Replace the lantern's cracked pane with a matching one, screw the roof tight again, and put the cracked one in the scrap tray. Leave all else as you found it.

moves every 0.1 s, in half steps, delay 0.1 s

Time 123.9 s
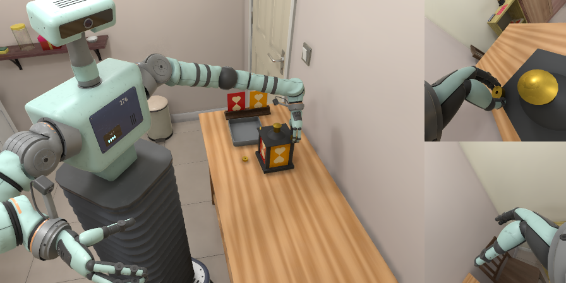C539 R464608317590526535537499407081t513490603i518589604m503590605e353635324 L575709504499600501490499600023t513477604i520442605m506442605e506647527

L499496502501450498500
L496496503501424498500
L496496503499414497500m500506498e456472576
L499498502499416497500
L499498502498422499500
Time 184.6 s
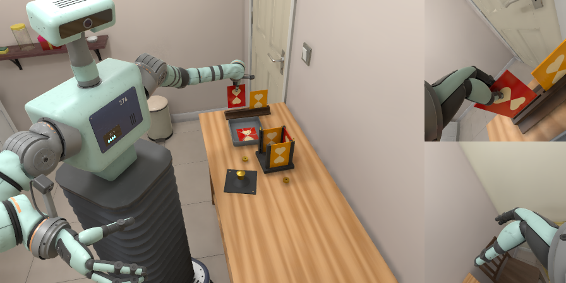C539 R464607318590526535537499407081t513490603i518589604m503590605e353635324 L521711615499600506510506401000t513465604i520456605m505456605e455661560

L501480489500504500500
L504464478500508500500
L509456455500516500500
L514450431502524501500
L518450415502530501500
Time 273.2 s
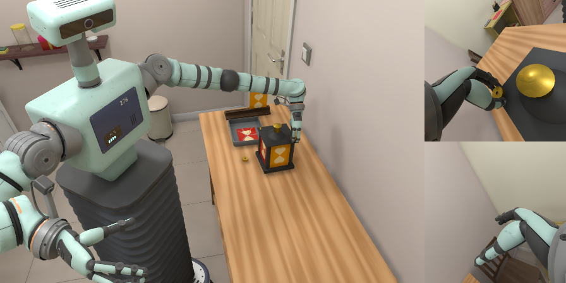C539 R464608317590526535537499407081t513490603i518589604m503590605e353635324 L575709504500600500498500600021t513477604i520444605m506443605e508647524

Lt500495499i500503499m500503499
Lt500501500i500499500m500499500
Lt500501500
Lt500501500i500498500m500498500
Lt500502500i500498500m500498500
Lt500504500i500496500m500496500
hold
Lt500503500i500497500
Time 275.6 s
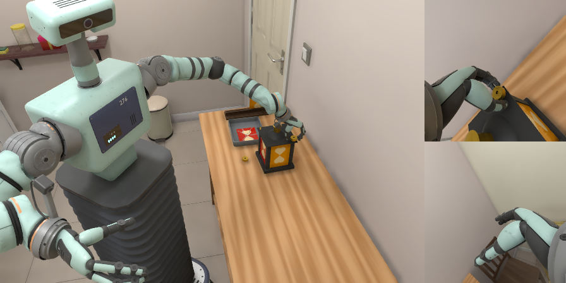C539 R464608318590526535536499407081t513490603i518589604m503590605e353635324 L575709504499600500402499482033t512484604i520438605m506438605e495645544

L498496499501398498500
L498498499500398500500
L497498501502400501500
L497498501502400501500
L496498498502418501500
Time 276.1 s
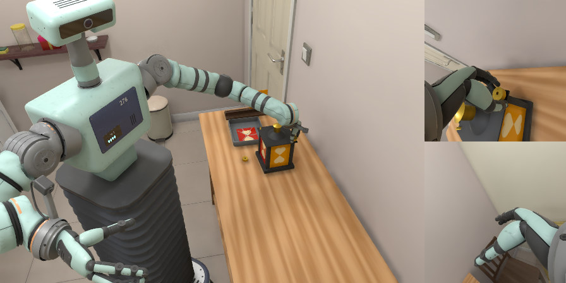C539 R464608317590526535536499407081t513490603i518589604m503590605e353635324 L575709504500600500458500409033t512484604i520438605m506438605e503656524

L495500497501444503500
L494498499499470502500
L495498502500490500500
L496498503
hold
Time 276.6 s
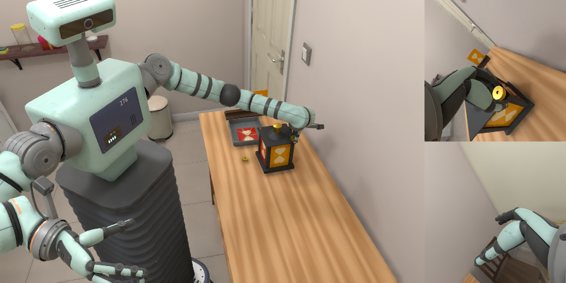C539 R464608317590526535537499407081t513490603i518589604m503590605e352635324 L575709503500600500503500400033t512484604i520438605m506438605e508656510

Lt500499500
Lt500495500i500505500m500505500
hold
Lt500496500i500505500
Li500502500
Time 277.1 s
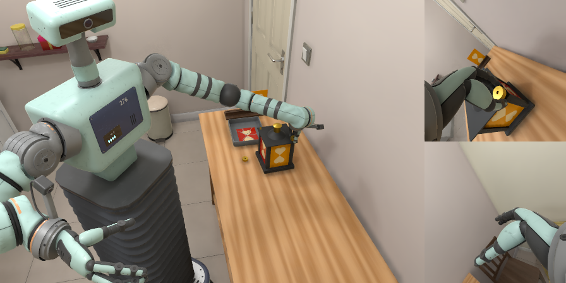C539 R464608317590526535537499407081t513490603i518589604m503590605e353635324 L575709503500600500503500400026t513480604i520441605m506441605e508656510

Lt500497499
Lt501492498i500504499m500503499
Lt501494499i500503499
Lt501494499i500504499
L499498502500524500500t501492498i499504499m500503499
L499496502500564500500t501490498i499505499m500504499
L498496504498590499500t501490497e471492595
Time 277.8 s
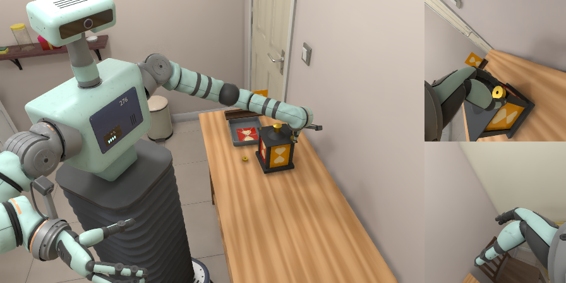C539 R464608317590526535537499407081t513490603i518589604m503590605e353635324 L575709503500600500489500401022t513477604i520443605m506443605e507657512

L498498504498598499500t501488497i499506498m500506498
L499498502499598502500t501487496i499507498
L499498502499598502500t501486496m499506498
L499498502498598499500t501484495i499509498m499508497
L499496502498600499500
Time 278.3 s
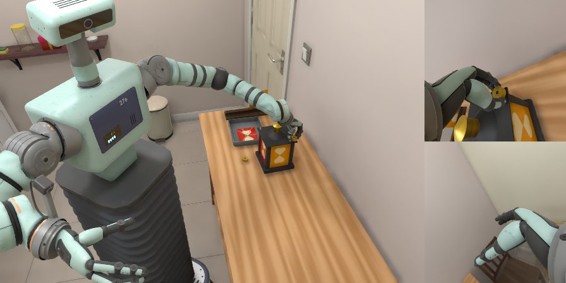C539 R464608317590526535537499407081t513490603i518589604m503590605e353635324 L575709504500600501414500449021t513477604i520443605m505444605e498652536

L499496502499596502500m500507498
L497498501499588502500
L498498499497578501500
L498498499497568501500
L498496499498562499500
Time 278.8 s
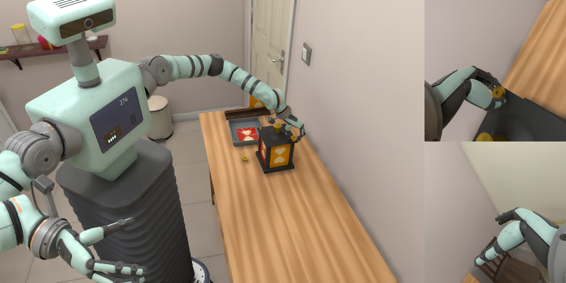C539 R464608318590526535537499407081t513490603i518589604m503590605e353635324 L575709504499600501404499529020t513476604i520443605m505444605e494642547

L498496499498558499500
L499496502500562500500
L498496499500570500500t499490498i499506499m501505499
L498498499500578500500
L497498501500584500500t497490497
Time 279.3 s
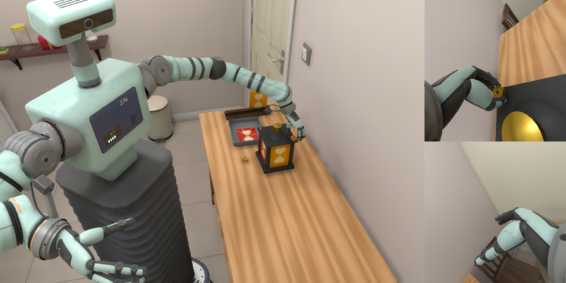C539 R464608317590526535537499407081t513490603i518589604m503590605e353635324 L575709504500600501439499579021t515477604i520443605m505444605e495644544

L496498500500574500500t496488497i500508498m500505498
L496496498500554500500t496486496i499509498m500506498
L496496500500530500500t495484495i499510497m500507497
hold
Lt495484495
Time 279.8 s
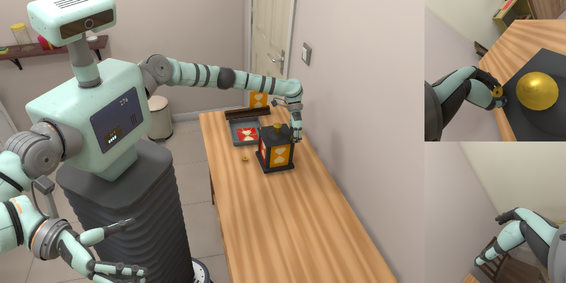C539 R465608317590527535537499407081t513490603i518589604m503590605e353635324 L575709504500600499484501599021t516477604i519443605m505445605e504648530

hold
Lt495485495i500508498
Lt497493498i500504499m500503499
Lt501500500i499500500m500500501
Lt500501500i499499500m500499500
Lt500501500i500498500m500498500
Lt499502500i500498500m500498499
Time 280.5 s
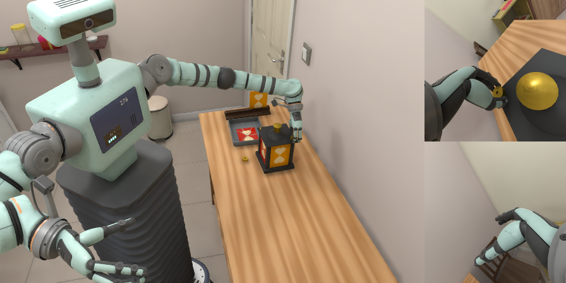C539 R464608317590526535537499407081t513490603i518589604m503590605e353635324 L575709504500600500484500599024t516479604i519442605m504443605e504648530

Lt499503500i500497500m500497500
Lt498509500i500492500m501490500
Lt498509500m501490500
L498496499t498507500m501493500
Li500498500
Lt499501500
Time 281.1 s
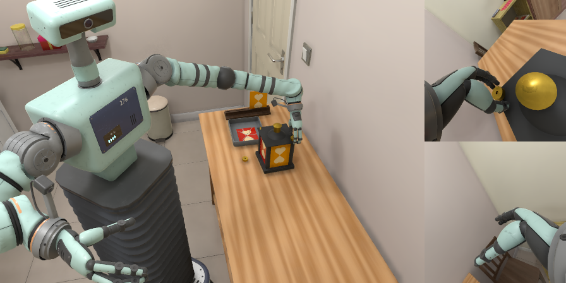C539 R464608317590526535537499407081t513490603i518589604m503590605e353635324 L575709504500600500484500599042t514488604i520433605m505432605e504648530

hold
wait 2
L497484501
L497468501
L490452497
L476442490
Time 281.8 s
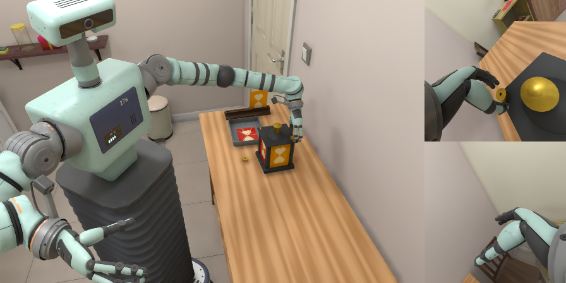C539 R464608317590526535537499407081t513490603i518589604m503590605e353635324 L575705504500600500484500599044t513489604i520433605m505432605e504647532

L454452480500498500500
L430474470500496500500
L414498462499492502500e451478563
L407518458497488501500e453478555
L404530468497484501500
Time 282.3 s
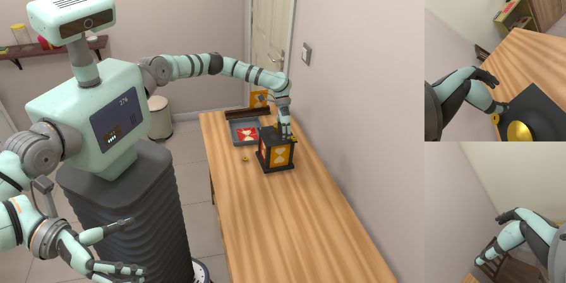C539 R464607317590526535537499407081t513490603i518589604m503590605e353635324 L559698496500600501479499598044t513489604i520433605m505432605e493640548

L402538483499478502500
L406540505499470502500
L410540529498460499500
L421538552498450499500
L430536566499444502500e446466533
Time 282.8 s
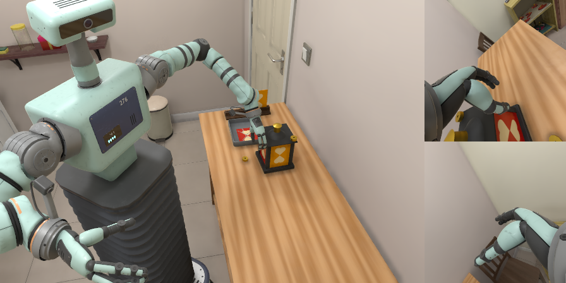C539 R464608317590526535537499407081t513490603i518589604m503590605e353635324 L534709498501600501451499587044t513489604i520433605m505432605e480630561

L442542567497436501500e402544541
L456550570498426499500e361612534
L473560572501416498500
L489574559503412499500
L502582537503414499500
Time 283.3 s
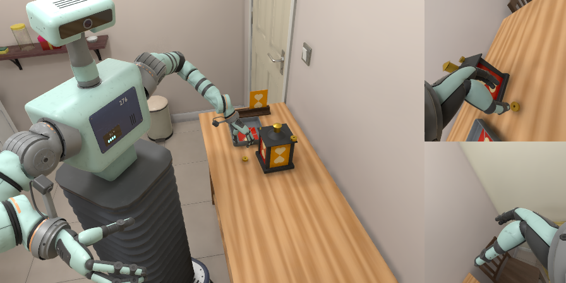C539 R464607318590526535537499407081t513490603i518589604m503590605e353635324 L521724516500600499407500536044t513489604i520433605m505432605e451645568

L514586516503418499500
L517572502502436501500
L512550495502458501500
L507530495502478501500
L506514496502490501500
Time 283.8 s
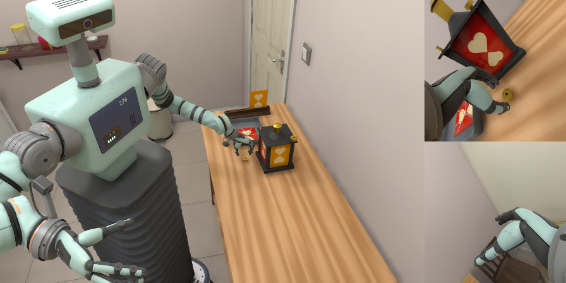C539 R464608317590526535537499407081t513490603i518589604m503590605e353635324 L524742519500600499402500479044t513489604i520433605m505432605e436678547

L503506499
hold
hold
hold
hold
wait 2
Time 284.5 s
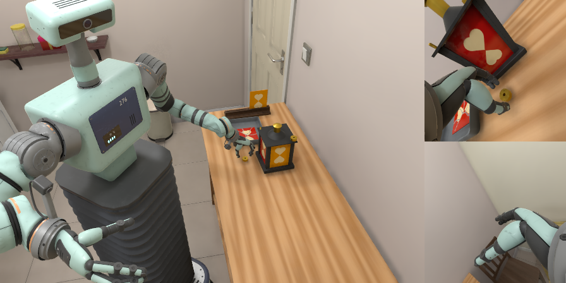C539 R464608317590526535537499407081t513490603i518589604m503590605e353635324 L524743519500600500403500476044t513489604i520433605m505432605e436680544

L502498501
hold
L500498500
hold
Lt500499500i500501500
L500504500t500497500m500501500
L502510501t500492499i500504499m500504499
L502516501t500497500i500501500m500501500
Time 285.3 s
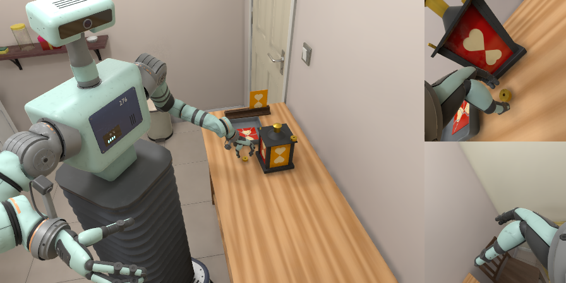C539 R464608317590526535537499407081t513490603i518589604m503590605e353635324 L525744519500600500403500476043t513488604i519433605m505432605e437681543

L502520501t500492499i500505500m500504500
L502518501t499503500i501499500m500500501
L500512500
L500506500i500498500
L500504500500498500500
